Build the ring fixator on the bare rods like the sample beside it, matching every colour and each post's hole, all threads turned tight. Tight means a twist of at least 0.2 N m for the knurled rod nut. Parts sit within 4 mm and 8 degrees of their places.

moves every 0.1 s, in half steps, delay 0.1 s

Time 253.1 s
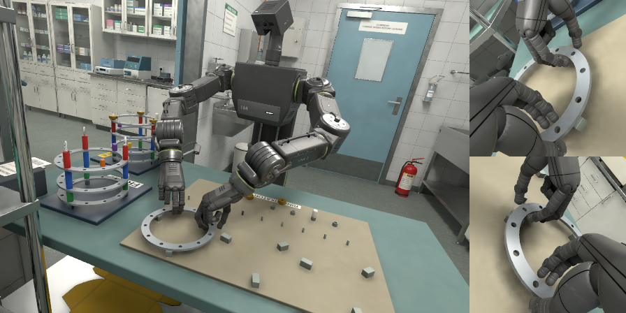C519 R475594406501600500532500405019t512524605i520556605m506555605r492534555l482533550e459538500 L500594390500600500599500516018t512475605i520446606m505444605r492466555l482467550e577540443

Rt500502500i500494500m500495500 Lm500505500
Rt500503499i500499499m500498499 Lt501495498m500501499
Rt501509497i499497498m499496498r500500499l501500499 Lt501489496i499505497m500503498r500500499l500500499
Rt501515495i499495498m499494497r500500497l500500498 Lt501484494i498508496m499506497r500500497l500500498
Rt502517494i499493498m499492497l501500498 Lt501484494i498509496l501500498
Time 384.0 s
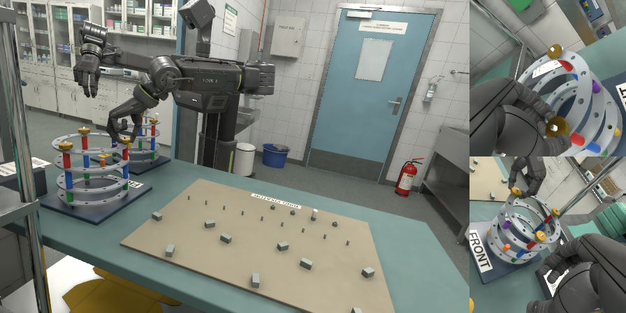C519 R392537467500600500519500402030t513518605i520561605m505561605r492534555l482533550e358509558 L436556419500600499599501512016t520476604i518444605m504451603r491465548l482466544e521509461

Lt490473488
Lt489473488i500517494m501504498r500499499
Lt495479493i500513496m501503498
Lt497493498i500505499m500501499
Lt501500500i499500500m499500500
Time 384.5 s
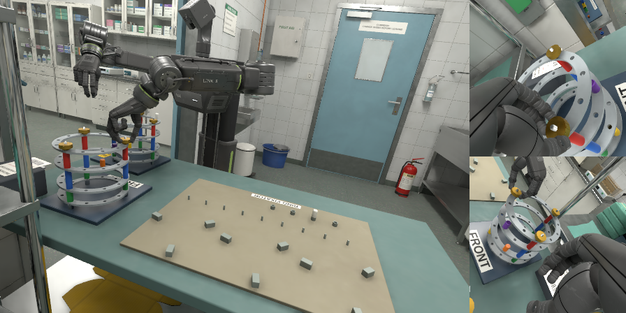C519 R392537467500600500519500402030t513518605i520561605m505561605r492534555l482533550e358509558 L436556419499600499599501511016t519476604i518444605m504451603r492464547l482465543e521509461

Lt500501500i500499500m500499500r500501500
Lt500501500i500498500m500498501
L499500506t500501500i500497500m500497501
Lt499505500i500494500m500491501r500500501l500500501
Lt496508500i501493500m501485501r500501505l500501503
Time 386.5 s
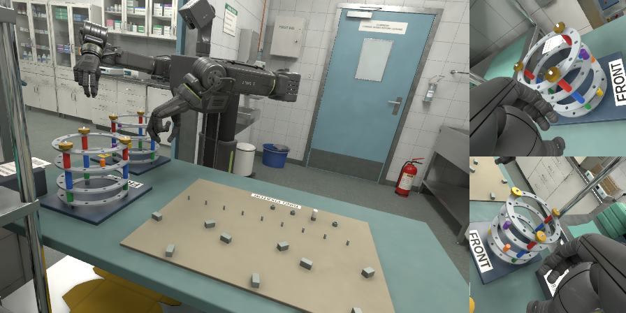C519 R392537467500600500519500402030t513518605i520561605m505561605r492534555l482533550e359509558 L465553419499600499596501529013t514472603i520446604m505447604r492466555l482467550e543512471

L645532503500470498500t499507502
L648534501500472500500
L648534501500472500500e564536576
L646532501500472500500e557536573
L645532503500470498500e549534571
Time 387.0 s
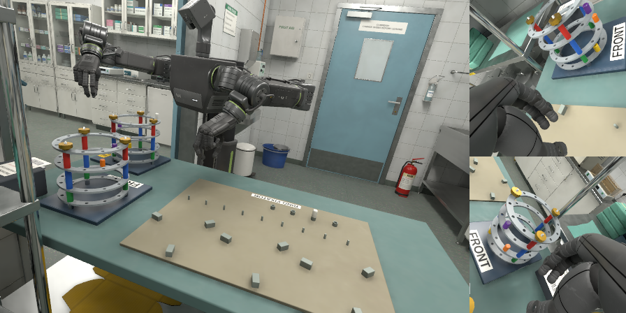C519 R392537467500600500519500402030t513518605i520561605m505561605r492534555l482533550e358509558 L494560419499600499588501548023t512479605i520443605m505443605r492466556l482468550e560519486

L645534503500470498500e543532572
L645534503500470498500e536528566
L646534501500470500500e529526560
L646534501500470500500
L648532501500470500500
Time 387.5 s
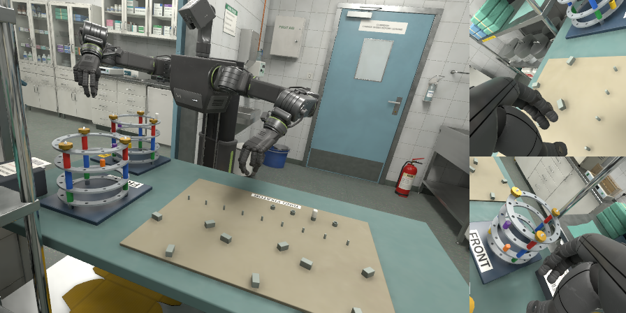C519 R392537467500600500519500402030t513518605i520561605m505561605r492534555l482533550e358509558 L526568418499600499574501567023t512479605i520443605m505443605r492466556l482468550e570527503

L648532501500472498500
L647532503500472498500
L645532503500470498500
L643534502500470498500e503516513
L631542502500474498500
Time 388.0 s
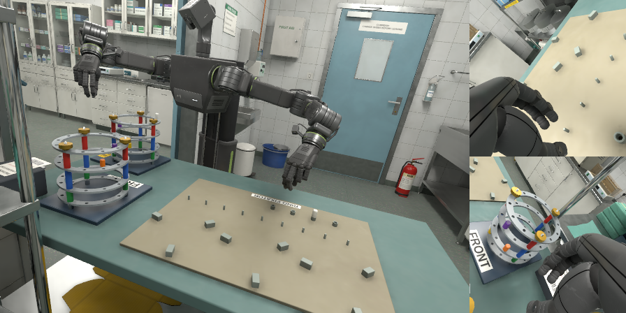C519 R392537467500600500519500402030t513518605i520561605m505561605r492534555l482533550e358509558 L556575418499600500559501580023t512479605i520443605m505443605r492466556l482468550e572529510

L611550501500478500500
L576554501498484500500
L543550502
L518534502
L505518503500498498500
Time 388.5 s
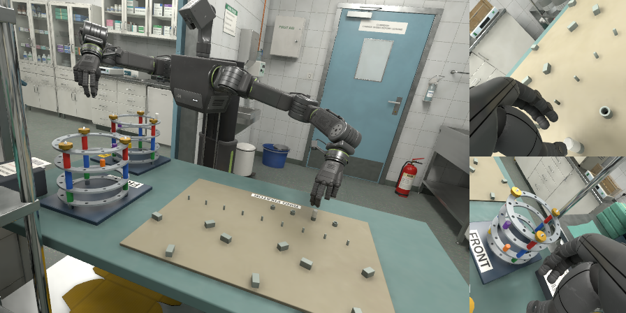C519 R392537467500600500519500402030t513518605i520561605m505561605r492534555l482533550e358509558 L571585418499600499551501586023t512479605i520443605m505443605r492466556l482468550e571533509

L501506502
hold
hold
hold
L499508504
L501518506
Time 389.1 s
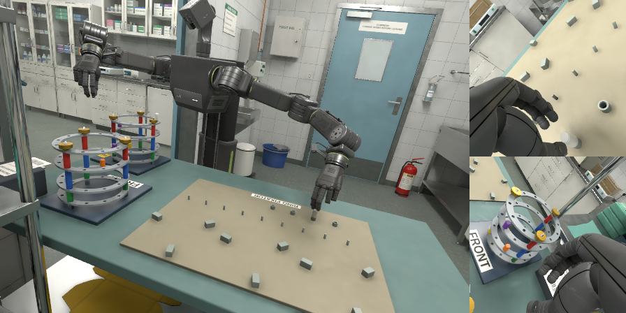C519 R392537467500600500519500402030t513518605i520561605m505561605r492534555l482533550e358509558 L572586418500600500550500586023t512479605i520443605m505443605r492466556l482468550e571533509

L501526506
L501528504
L500522502
L500516502
hold
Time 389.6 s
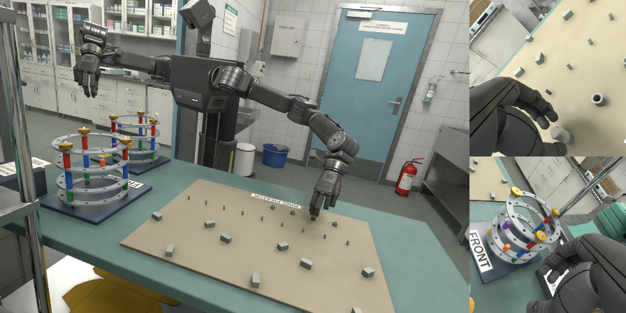C519 R392537467500600500519500402030t513518605i520561605m505561605r492534555l482533550e358509558 L572591418500600500550500586023t512479605i520443605m505443605r492466556l482468550e571534509

hold
hold
Lt500496500i500503500m500502500
Lt500494500i500505500m500505500
Lt500494500i500505500
Lt500495500i500506500m500505500
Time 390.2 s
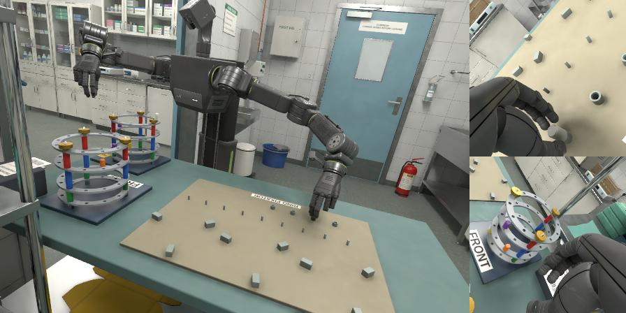C519 R392537467500600500519500402030t513518605i520561605m505561605r492534555l482533550e358509558 L572592418500600500550500586016t512475605i520447606m505446605r492466556l482468550e571535508

Li500503500
Lt501495498i500503499m500502499r500500499l500499500
Lt501491497i499504498m500503498r500500497l500499498
Lt501495499i500503499m500501500
Li499504499m500501500l500500498
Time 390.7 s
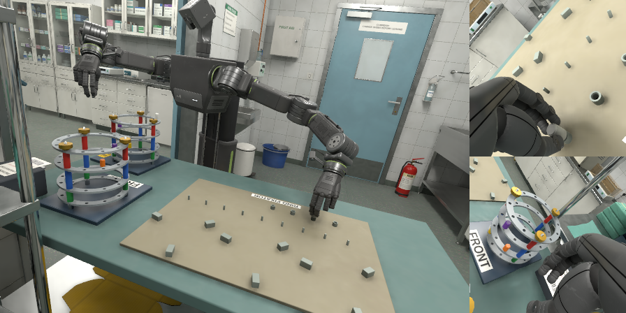C519 R392537467500600500519500402030t513518605i520561605m505561605r492534555l482533550e358509558 L572592418500600500550500586008t512470604i520449605m505451604r492466554l482467549e571535508

Lt501495499i499505499r500500498l500500498
Lt501494498m500502499r500500498
Lt501493498i499505498r500500498l501499498
Lt501492498i499506498m500503499r500500498l501499498
Lr500500498
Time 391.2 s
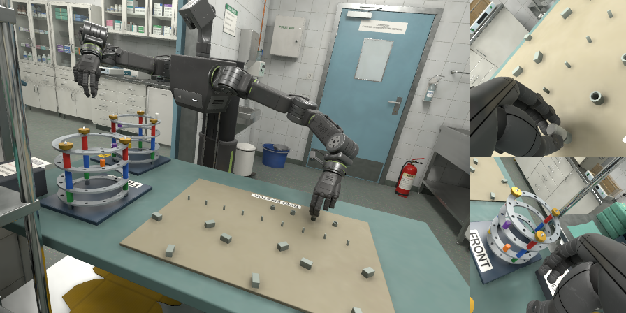C519 R392537467500600500519500402030t513518605i520561605m505561605r492534555l482533550e358509558 L572592418500600500550500586007t512470604i520450605m505451604r492466551l482466546e571535508

Lr500499498l500500498
hold
hold
L499482504
L495464503r499499499l500499500
L477438501
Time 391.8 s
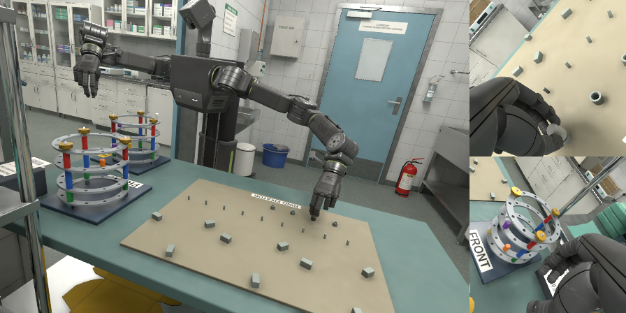C519 R392537467500600500519500402030t513518605i520561605m505561605r492534555l482533550e358509558 L572591418500600500550500586007t512470604i520450605m505452604r492465548l482466544e571534509

L451422497
L417424493
L387440490t502492497i499506498
L369454488t502490497i499507498m500503499r500499499l500500499e498480483
L361462486e493484476
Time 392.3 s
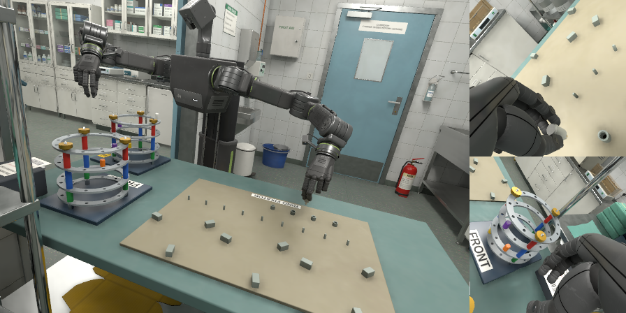C519 R392537468500600500519500402030t513518605i520561605m505561605r492534555l482533550e359509558 L558578417500600500550500586007t512470604i520450605m505452604r491464548l482465543e572528509

L361464488t502489496i499508497m500504498
L361464488
L359464488
L359464488
L359464488
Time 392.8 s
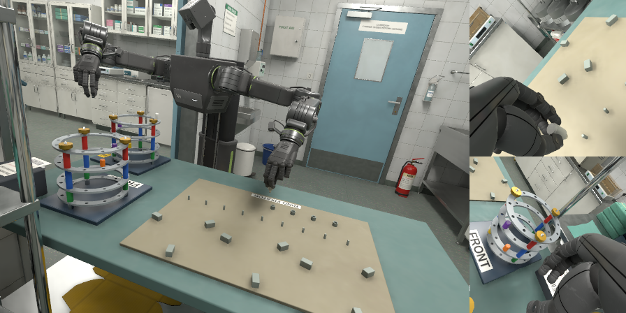C519 R392537467500600500519500402030t513518605i520561605m505561605r492534555l482533550e359509558 L530571413500600500550500586006t512470604i521450605m506452604r491464547l482465543e569524501

L359464488
L359464488
L359464488
L361464488t502491497i498507498m499502499
L361464488t502493498i498506498
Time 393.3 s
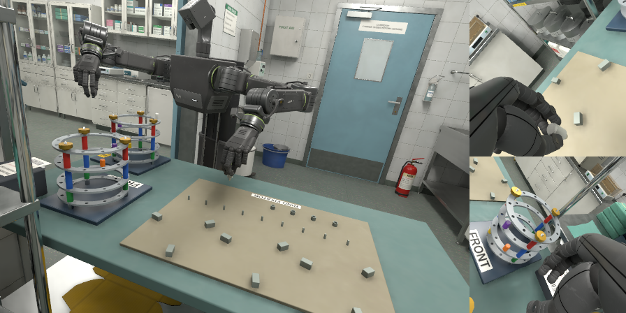C519 R392537467500600500519500402030t513518605i520561605m505561605r492534555l482533550e359509558 L502564410500600500550500586006t512470604i521450605m506452604r491464547l482465543e560519487

L361464488
L361464488
L359464488m500501500e408470427
L359464488e399464429
L359464488
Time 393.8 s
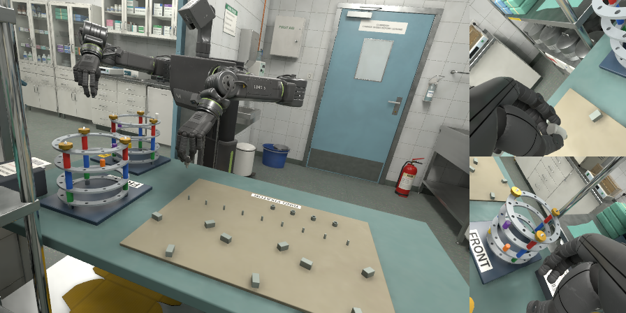C519 R392537467500600500519500402030t513518605i520561605m505561605r492534555l482533550e359509558 L477558407500600500550500586006t513470604i520450605m505453604r491464547l482465543e548515474

L361464488t502491497m500502499
L361464488t502490497i498507498m500503499
L361464488t502489496i498508497
L363466489
L371472491
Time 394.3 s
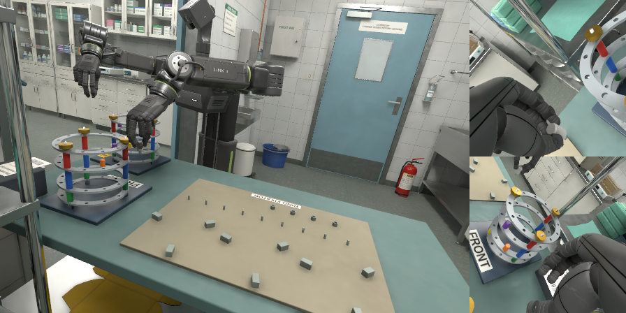C519 R392537467500600500519500402030t513518605i520561605m505561605r492534555l482533550e359509558 L446551403500600500550500586006t513470604i520450606m505453604r491464547l482465543e521508461

L401490493e401486483
L437506498
L469512499
L489508502t502492498m500502499
Lt502493498i499507498m500501499
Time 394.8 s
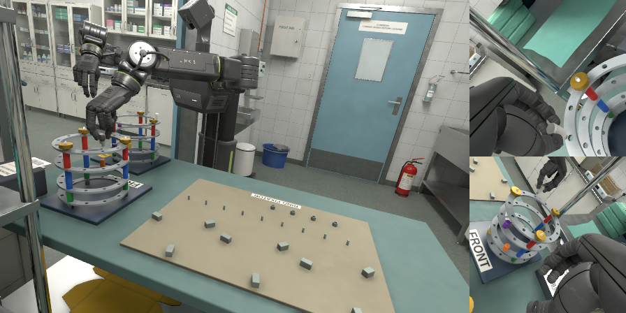C519 R392537467500600500519500402030t513518605i520561605m505561605r492534555l482533550e359509558 L430550402500600500550500586006t513470604i520450605m505453604r491464547l482465543e508506459

hold
hold
L501502504497500503500t501493498
L505504505494500507500
L505506505494500509500
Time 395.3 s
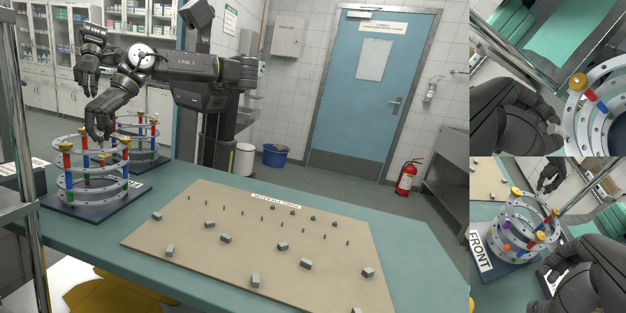C519 R392537467500600500519500402030t513518605i520561605m505561605r492534555l482533550e359509558 L430551401499600500550501586006t513470604i520450606m505453604r491464547l482465543e508507459

L505506505
L501508504
L501510504
L499510504
L499512504
